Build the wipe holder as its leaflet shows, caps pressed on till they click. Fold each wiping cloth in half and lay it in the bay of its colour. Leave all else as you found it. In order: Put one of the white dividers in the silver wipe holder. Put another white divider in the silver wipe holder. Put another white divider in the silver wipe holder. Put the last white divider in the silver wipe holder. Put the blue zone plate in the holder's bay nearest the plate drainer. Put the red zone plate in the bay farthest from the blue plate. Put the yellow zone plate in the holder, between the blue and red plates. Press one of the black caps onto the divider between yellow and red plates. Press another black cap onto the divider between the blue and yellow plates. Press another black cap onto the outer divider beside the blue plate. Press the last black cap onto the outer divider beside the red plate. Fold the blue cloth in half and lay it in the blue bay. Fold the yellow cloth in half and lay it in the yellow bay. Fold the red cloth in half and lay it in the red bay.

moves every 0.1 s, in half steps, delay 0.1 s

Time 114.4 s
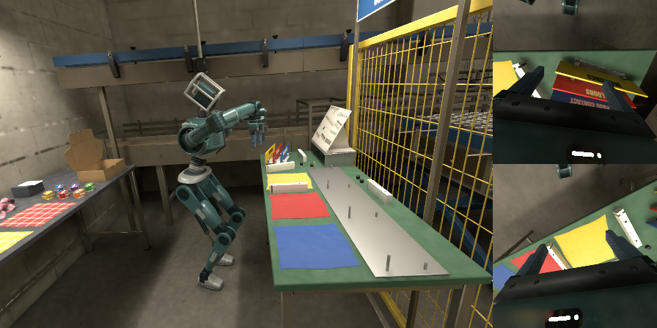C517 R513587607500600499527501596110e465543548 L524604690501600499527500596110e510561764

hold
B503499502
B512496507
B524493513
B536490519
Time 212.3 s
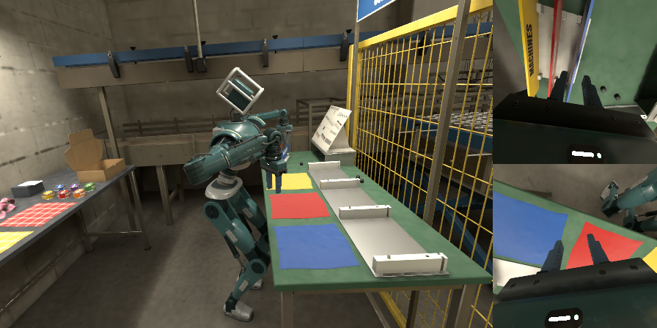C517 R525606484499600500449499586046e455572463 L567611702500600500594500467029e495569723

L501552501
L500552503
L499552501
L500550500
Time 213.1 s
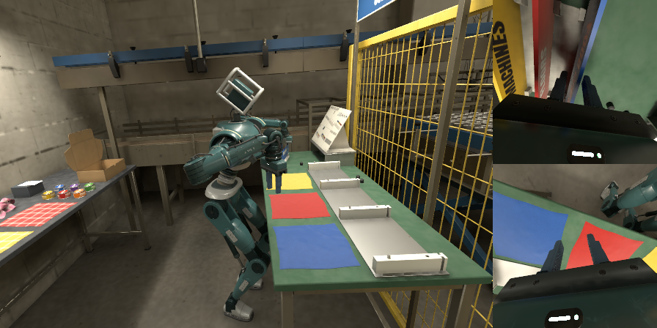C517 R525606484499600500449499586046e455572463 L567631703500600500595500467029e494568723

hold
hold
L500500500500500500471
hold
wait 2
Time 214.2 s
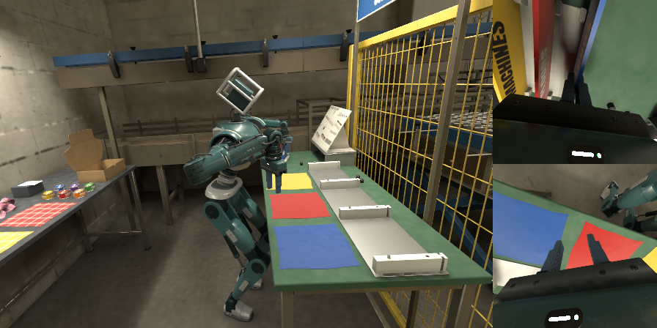C517 R525606484499600500449499586046e455572463 L567631703499600500595501467005e494568723

L503462500
L503442497
L504428496
L513426484500498500500e520508506
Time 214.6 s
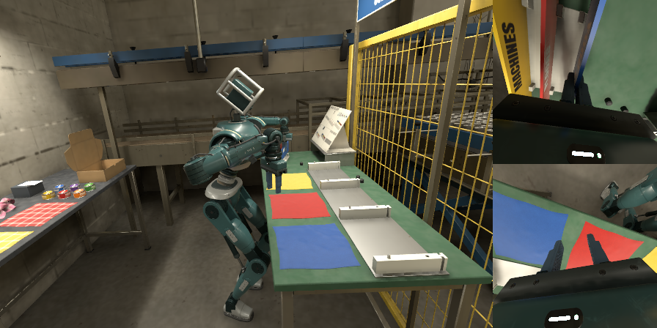C517 R525606484499600500449499586046e455572463 L567623703500600500594500467005e494568723

L525436469500496500500
L537456455500494500500
L544470445500492500500
L547476439500492500500
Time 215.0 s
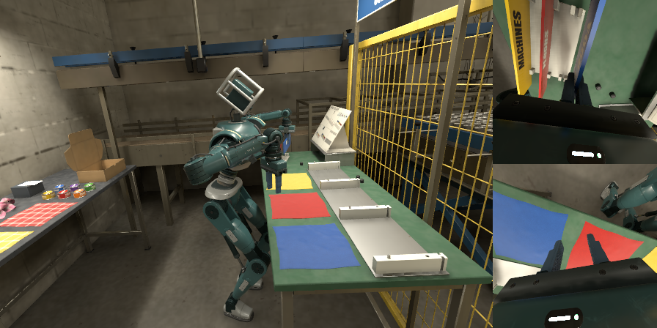C517 R525606484499600500449499586046e455572463 L572609696500600500595500470005e503569724

L548478438500492500500
L548478441500490500500
L547478439500492500500
L547484436500492500500
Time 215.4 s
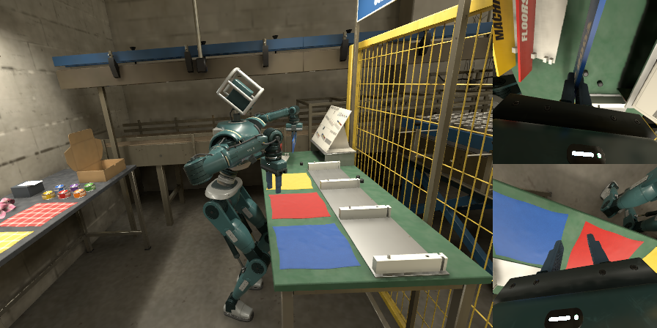C517 R525606484499600500449499586046e455572463 L582604683500600500597500477005e522570723

L545488435501492499500
L543492432501494499500
L540496432500494500500
L541498431499494499500
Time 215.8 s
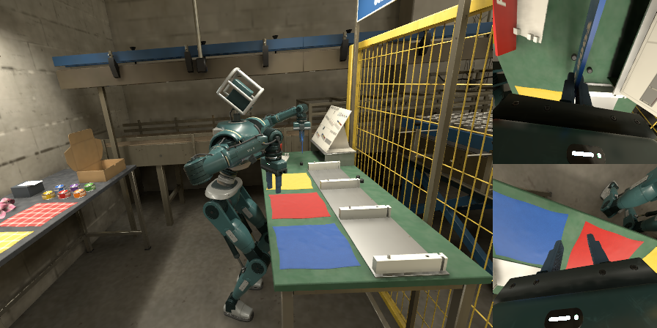C517 R525606484499600500449499586046e455572463 L592602668500600500599500483005e542573718

L541498431499494499500e571504458
L541498431500494500500e569502453
L540498432500494500500e565498452
L543498432500494497500e558492451
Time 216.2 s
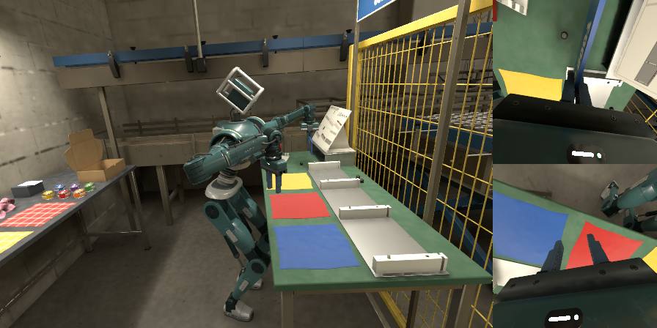C517 R525606484499600500449499586046e455572463 L601601652500600500599500488005e558574708

Re499496501 L541496431499494499500e551480449
Re500500500 L540498432500494500500e545472449
L541498434501494499500e541472448
L541496431499492499500e540480443
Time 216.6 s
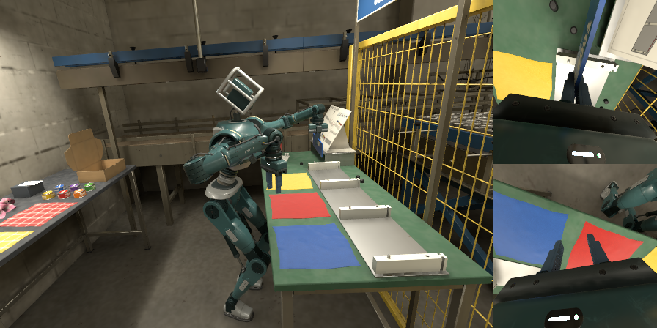C517 R525606484499600500449499586046e455572463 L610601637500600500600500493005e570571696

L538496434499494499500e538484439
L531498446501496499500
L523498463499496499500
L513498482499498499500
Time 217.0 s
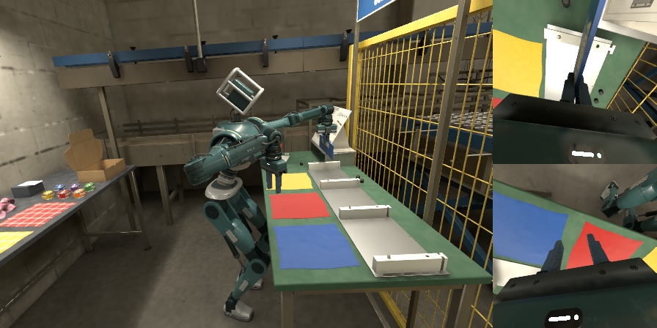C517 R525606484499600500449499586046e455572463 L618600622500600501600500497005e578567683

hold
hold
hold
hold
L507504487
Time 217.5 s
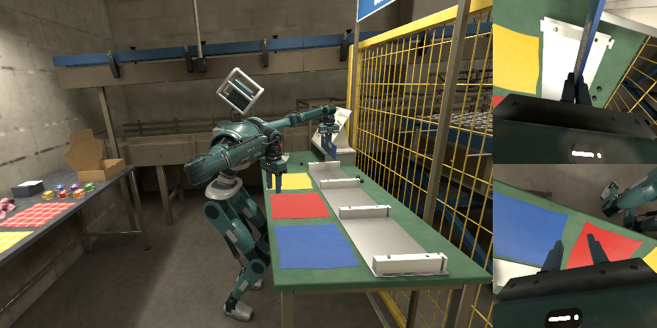C517 R525606484499600500449499586046e455572463 L620600620501600500600499498005e579567681

L516508476
L526512463503500500500
L533516456
L535518451503500500500
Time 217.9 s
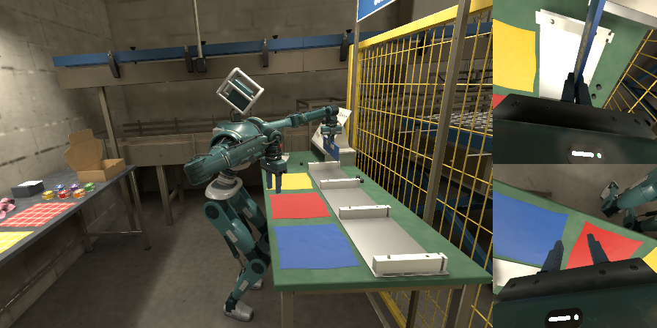C517 R525606484499600500449499586046e455572463 L623602615500600500600500498005e582567675

L535518451503500500500
L537518452
L537522455501502499500
L537530463503502497500
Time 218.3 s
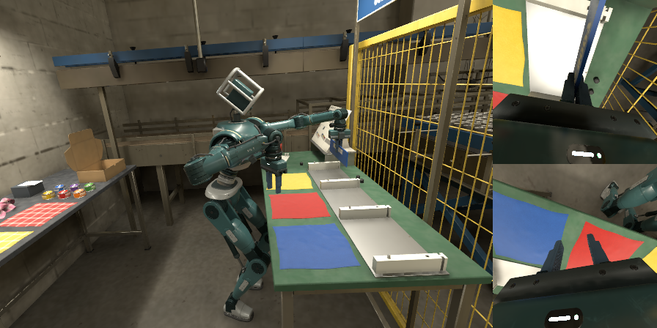C517 R525606484499600500449499586046e455572463 L631606604499600502600501498005e586568661

L535538473504500499500
L531536483
L521526490501500499500
L511512497
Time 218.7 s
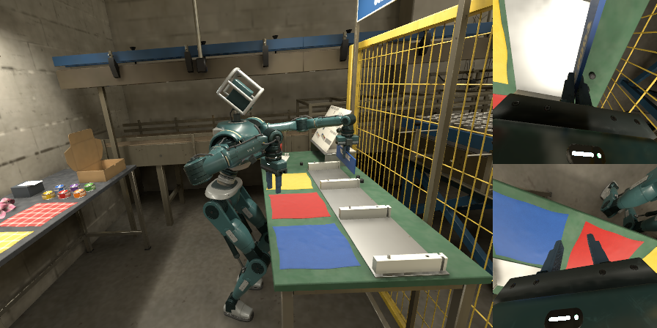C517 R525606484499600500449499586046e455572463 L638614598499600505600501497005e587570649

hold
hold
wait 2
L500502500
L500504500
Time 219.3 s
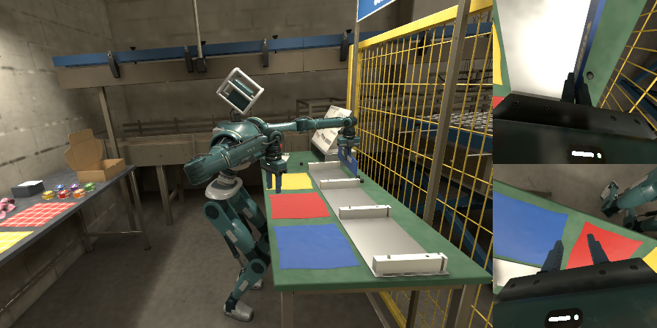C517 R525606484499600500449499586046e455572463 L640616597500600505600500497005e587571648

L500506497
L500506497
L500506500
L500504500
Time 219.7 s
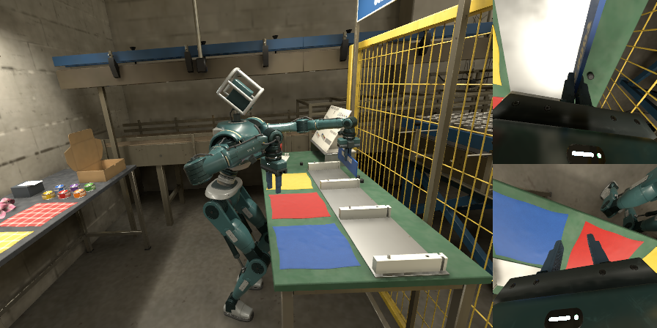C517 R525606484499600500449499586046e455572463 L640617597500600505600500497005e588571648

L500502500
hold
L500502500
L500502500
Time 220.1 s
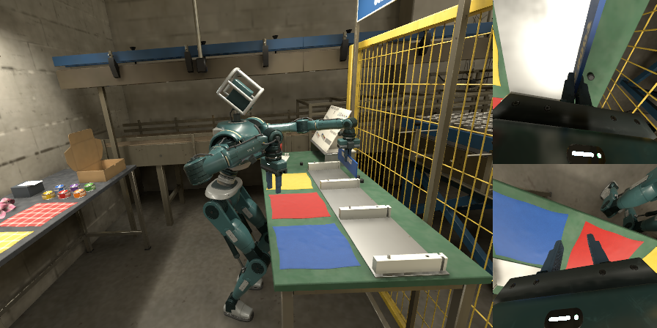C517 R525606484499600500449499586046e455572463 L640618597500600505600500497005e588572648

L500502500
L500502500
L500504500
hold
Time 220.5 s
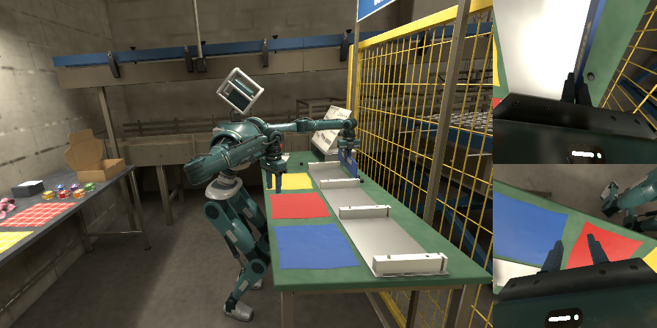C517 R525606484499600500449499586046e455572463 L640619597500600505600500497005e588572648

L500502500
hold
hold
hold
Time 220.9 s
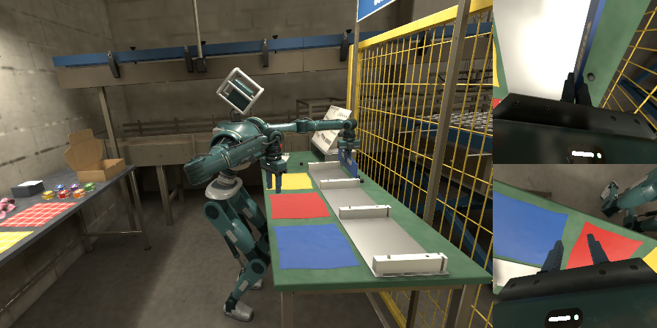C517 R525606484499600500449499586046e455572463 L640619597500600505600500497005e588572648

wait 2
L499500499
L500500497
L500502497499500501500
hold
L500502500499500499500
L499502501499500499500
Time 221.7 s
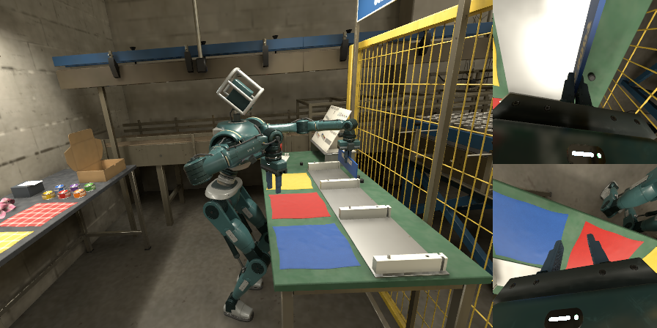C517 R525606484499600500449499586046e455572463 L640620596500600504600501497005e588573648

hold
L500502500499500501500
L500502500497500500500
hold
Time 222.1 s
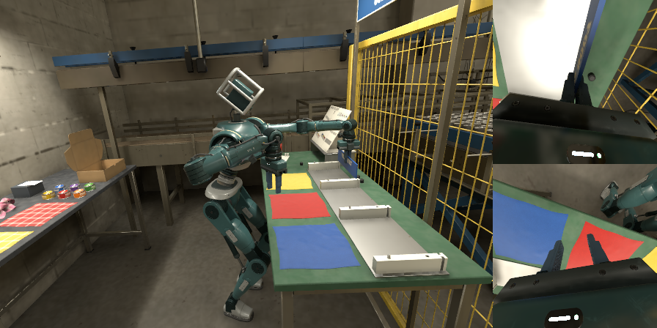C517 R525606484499600500449499586046e455572463 L640620597500600503600500497005e588573649

L501500501
L500502500499500501500
L500502500
L500502500497500500500
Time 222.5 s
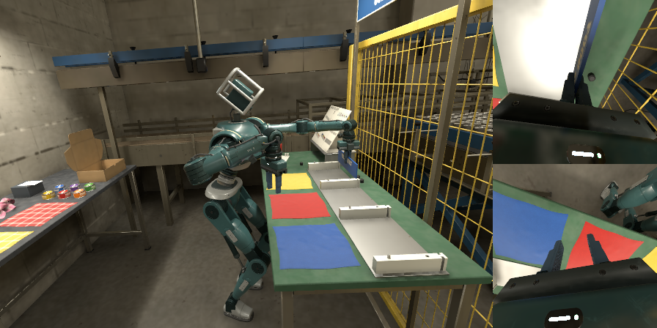C517 R525606484499600500449499586046e455572463 L640621597500600502600500497005e588574649

L500502500e500496508
hold
L499500501
L499502501500500500500
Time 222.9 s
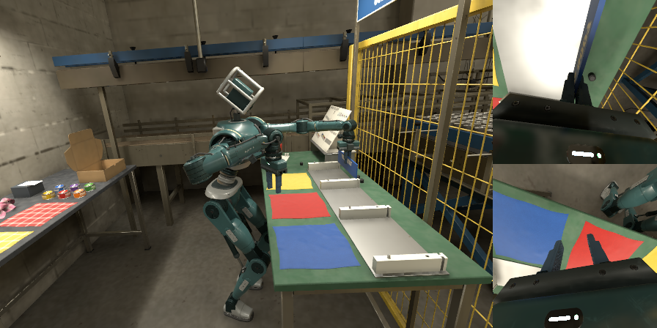C517 R525606484499600500449499586046e455571463 L640621597500600501600500497005e588573650

L501502501497500500500
hold
L500500500500500500500
hold
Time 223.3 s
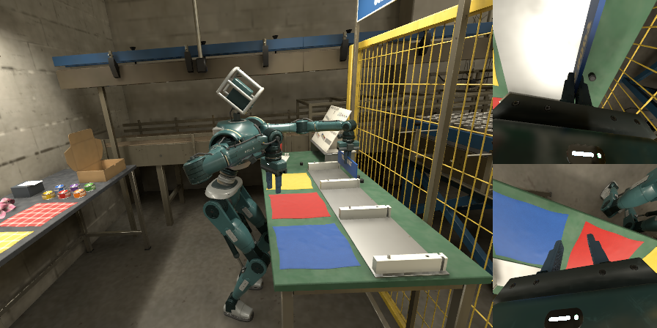C517 R525606484499600500449499586046e455572463 L640621597500600500600500497005e587573651

hold
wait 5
L500502500
hold
L500504500
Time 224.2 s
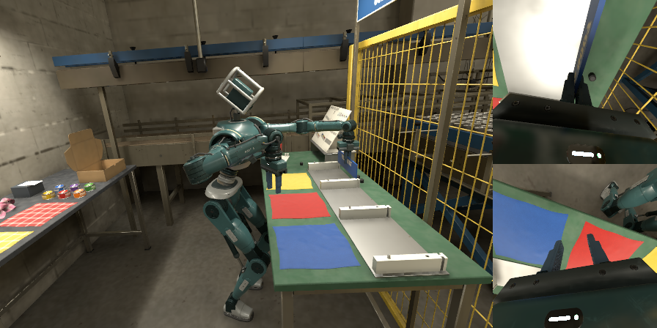C517 R525606484499600500449499586046e455572463 L640622597500600500600500497005e587574651

L500504500
L501506501
L500506503
L500500500500500500500
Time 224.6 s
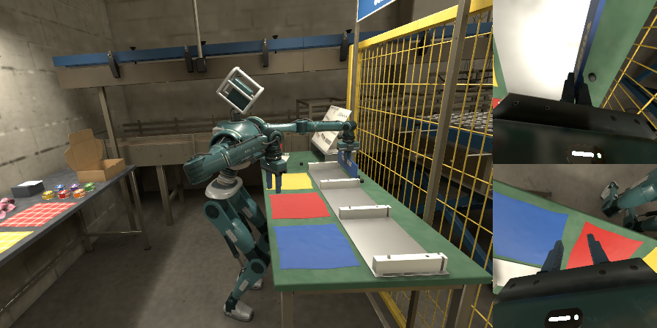C517 R525606484499600500449499586046e455572463 L640622597500600501600500497005e588574650

L501498501
L501498501497500500500
hold
hold
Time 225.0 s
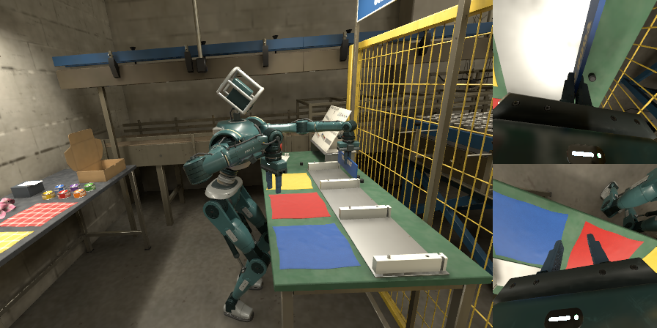C517 R525606484499600500449499586046e455572463 L640622597500600501600500497005e588574650

hold
hold
L500500500
hold
L499500499
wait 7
L501500499
L501502499
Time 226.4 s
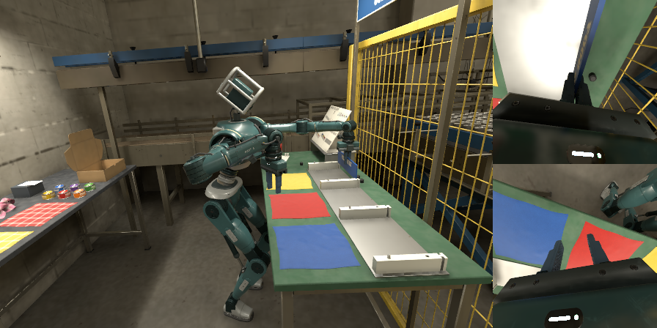C517 R525606484499600500449499586046e455572463 L640622596500600500600500497005e587574650

hold
L500502500
L500504500
L500506500
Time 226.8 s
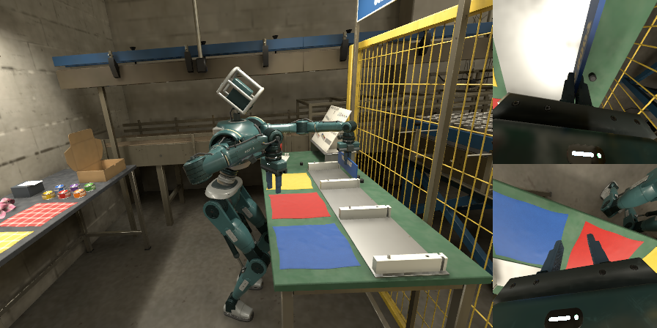C517 R525606484499600500449499586046e455572463 L640623596500600500600500497005e588574650

L500506500
L500506500
L500506500
L500508500
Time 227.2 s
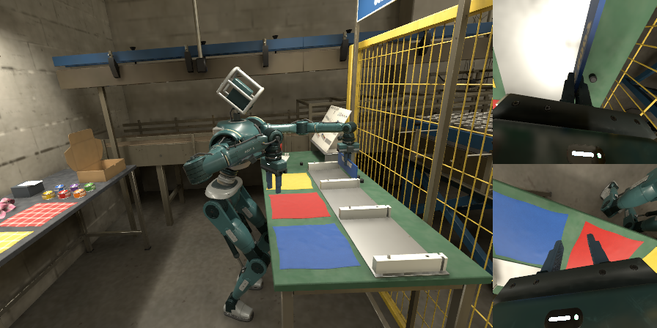C517 R525606484499600500449499586046e455572463 L640624596500600500600500497005e587575650

L500510500
L500510500
L499510501
L499510501
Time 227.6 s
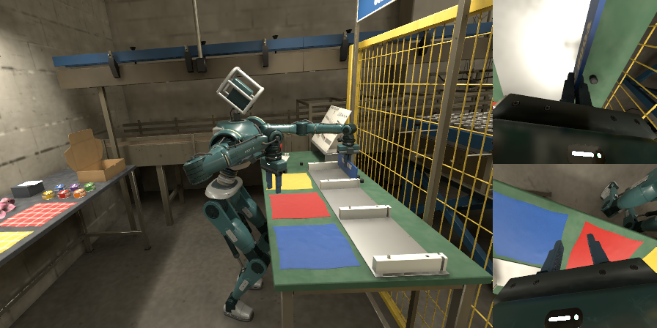C517 R525606484499600500449499586046e455572463 L640627596500600500600500497005e587576650

L500512500
L500512500
L500510500
L500508500
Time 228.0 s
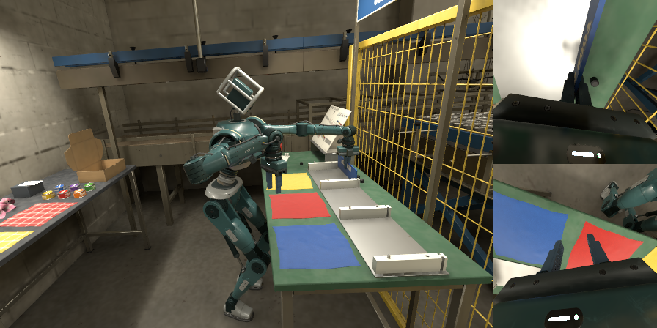C517 R525606484499600500449499586046e455572463 L640629596500600501600500497005e587577650

L500508500
L500508500
L500506500
L500506500
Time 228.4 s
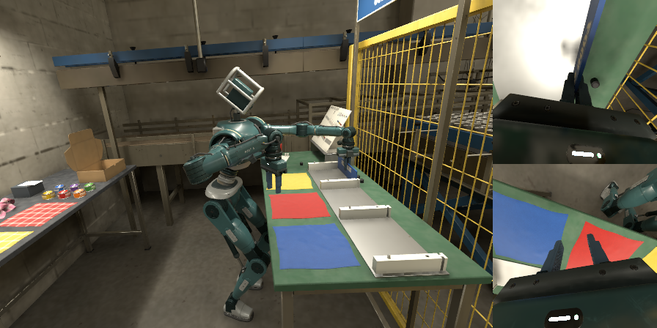C517 R525606484499600500449499586046e455572463 L640631596500600499600500497005e587578651

L500508500
L500500500503500500500
L500498500503500500500
hold
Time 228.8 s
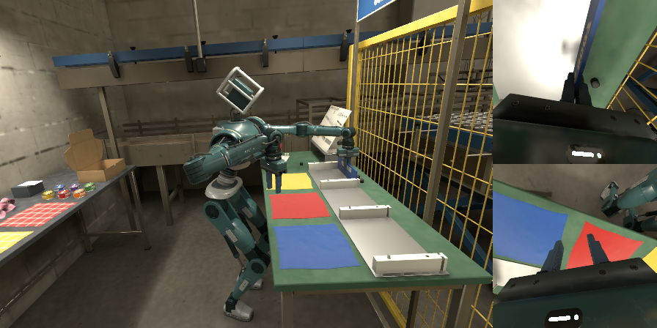C517 R525606484499600500449499586046e455572463 L640631596500600499600500497005e587579651

hold
hold
hold
L499500501503500500524
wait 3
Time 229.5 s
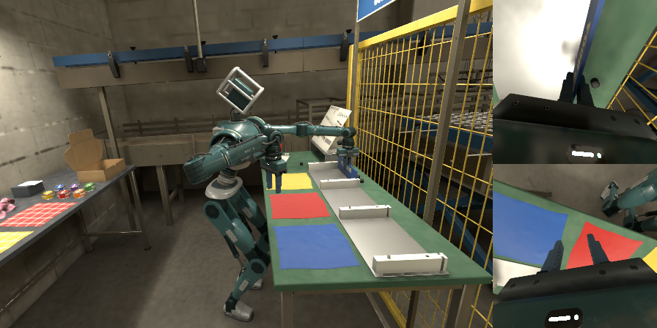C517 R525606484499600500449499586046e455572463 L640631596500600500600500497013e587578651

hold
hold
hold
hold
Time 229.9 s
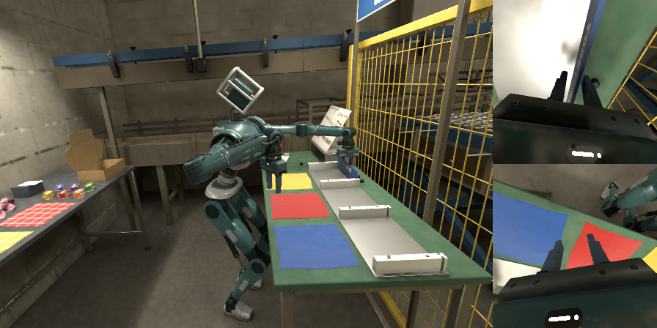C517 R525606484499600500449499586046e455572463 L640631596500600500600500497029e587578650

L500478500
L497454500
L489432506
L476422516
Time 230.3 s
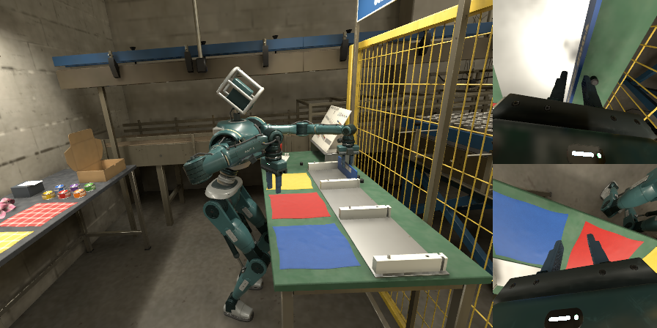C517 R525606484499600500449499586046e455572463 L640626596500600500600500497029e587576651

L452436534500502500500
L431460549501504501500
L421476556500504503500e480494588
L419482558500506503500e473494589
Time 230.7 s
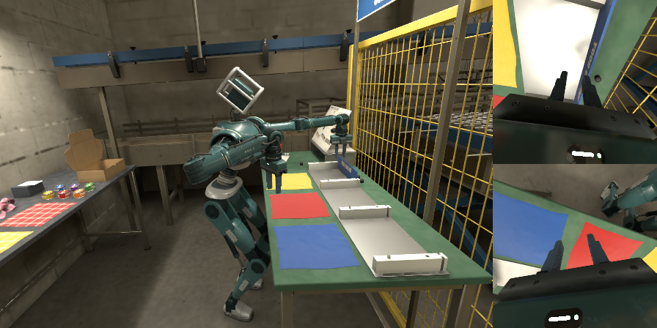C517 R525606484499600500449499586046e455572463 L630612603501600501600499496029e586572663

L424486562
L429488568500504503500
L435494576500506503500
L442496583500508503500
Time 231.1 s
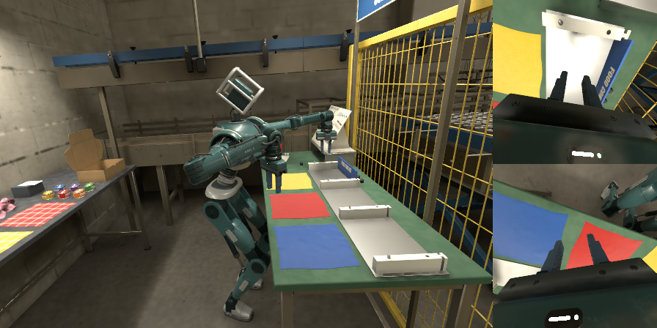C517 R525606484499600500449499586046e455572463 L613608617501600501600499492029e579572682

L448498586500508503500
L449500588501506501500
L450498586501506501500
L450498586500506503500
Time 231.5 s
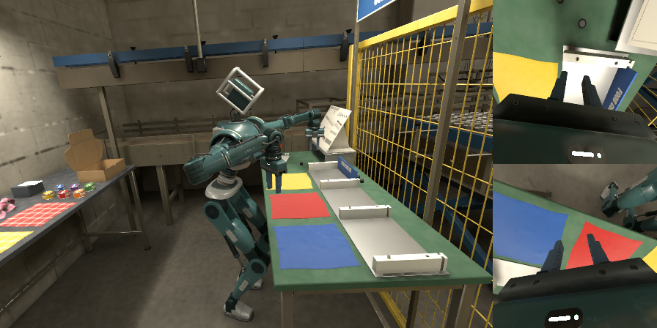C517 R525606484499600500449499586046e455572463 L601607636501600501599499487029e566573700

L450498586499506501500
L449498588499508501500
L452498588501508501500
L450498586501506501500
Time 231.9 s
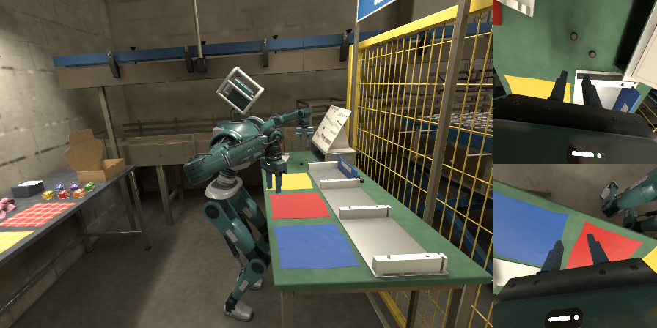C517 R525606484499600500449499586046e455572463 L590607656501600500598499482029e547572715

L449498585500506503500
L448498583499506501500
L443498579500506500500e392502520
L439500578500506500500
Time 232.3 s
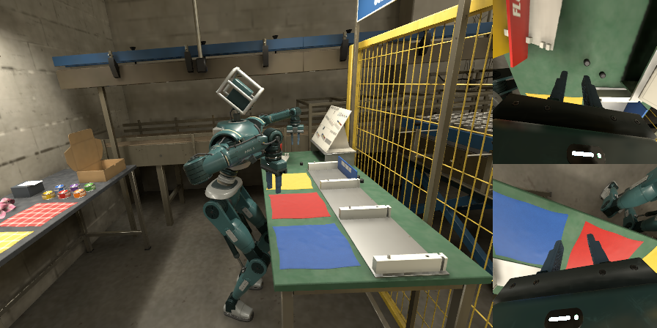C517 R525606484499600500449499586046e455572463 L579606675500600500597500477029e524571723

L438500576500508500500e390492500
L436500575501508501500e381468491
L433500575501506501500e383454479
L438498573500506500500e398468472
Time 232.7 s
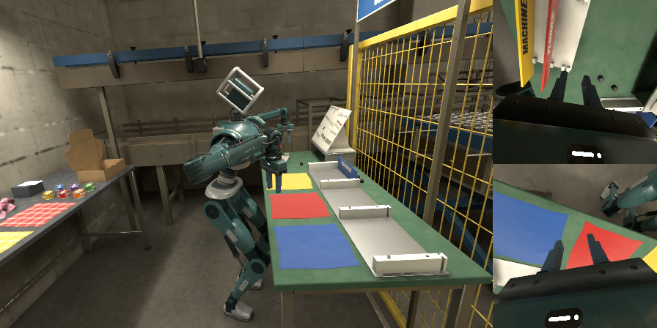C517 R525606484499600500449499586046e455571463 L565606693500600501596500471029e498569723

L452498559500506500500e429496477
L465500541500504500500e455504483
L482500521
hold
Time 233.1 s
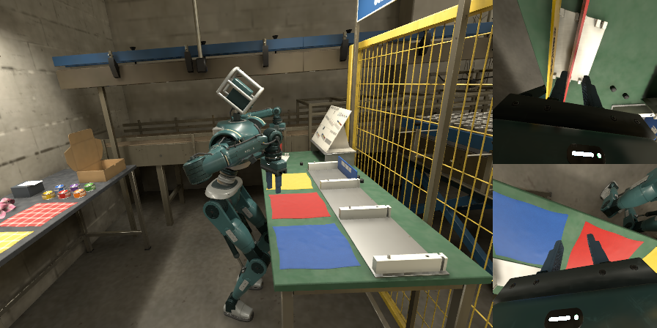C517 R525606484499600500449499586046e455572463 L554606706500600500595500467029e481566718

hold
hold
hold
L500512503
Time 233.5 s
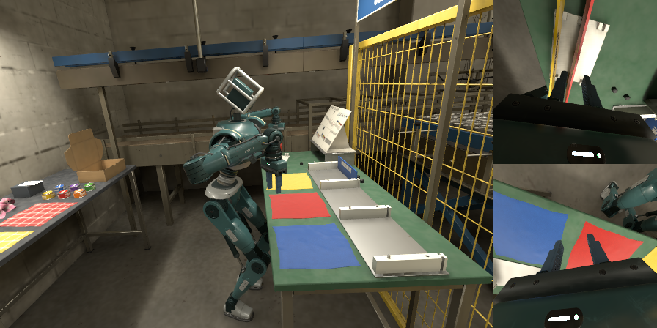C517 R525606484499600500449499586046e455572463 L554606707500600501595500467029e480565718

L501526504
L503540506
L504550507500502500500
L504554504
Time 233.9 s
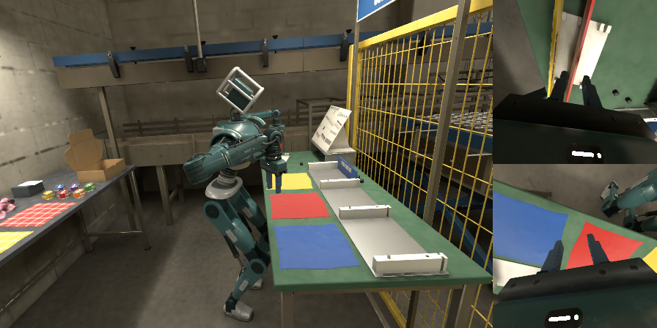C517 R525606484499600500449499586046e455572463 L554612708500600501595500467029e480566718

L503554503
L501554501e501512501
L500552500500500500500
L500542500
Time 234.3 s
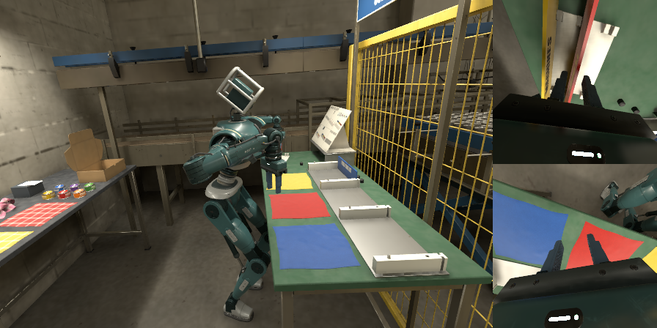C517 R525606484499600500449499586046e455571463 L555624709500600501594500467029e480567718

L499530501
L499514501
L500504500
hold
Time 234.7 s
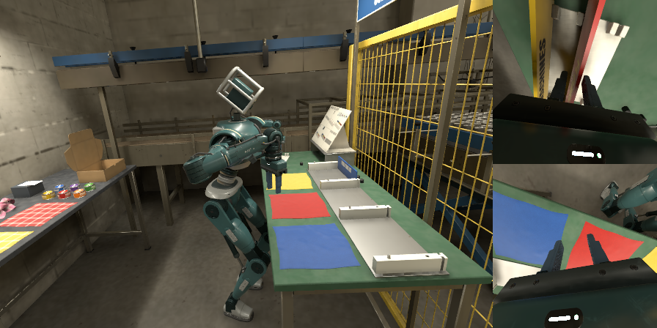C517 R525606484499600500449499586046e455571463 L555631709500600501594500467029e480568718

hold
L500500500500500500472
hold
hold
hold
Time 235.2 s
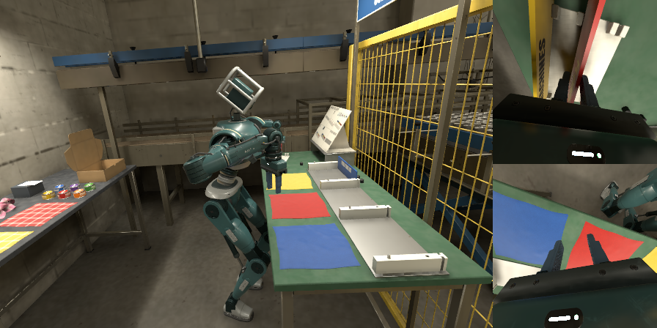C517 R525606484499600500449499586046e455571463 L555631709500600501594500467016e480568718

hold
hold
hold
hold
L503482500
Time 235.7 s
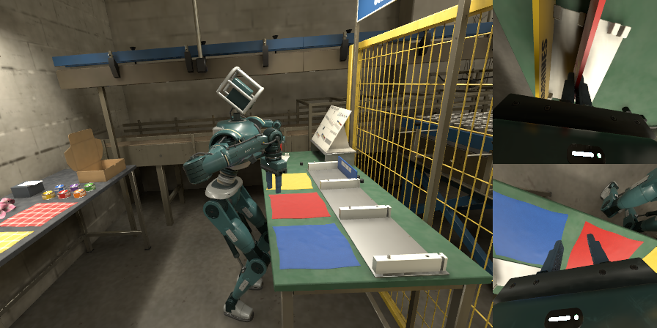C517 R525606484499600500449499586046e455571463 L554631709499600501594501467005e480568718

L503460500
L501440499e496502499
L503426497
L511426486500498500500
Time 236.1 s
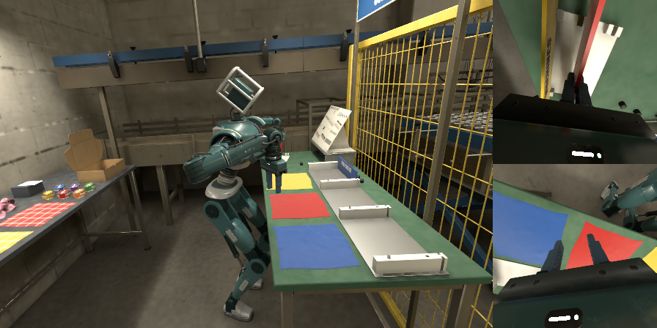C517 R525606484499600500449499586046e455571463 L555623709500600501594500467005e480567718

L525434472499496501500
L538454456499494501500
L548472446500492500500
L551480441500492500500
